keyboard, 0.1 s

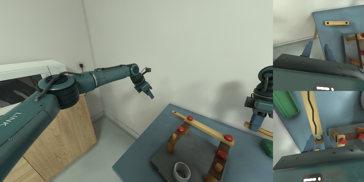R 477 305 288, 4 99 -13, -71 -6 -71, 29. L 84 299 531, 52 82 24, 42 0 -91, 40. Base. Camera 476, 0 45 89, 100 0 0

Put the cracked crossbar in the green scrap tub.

R> d24 f8 q1 l1 x28
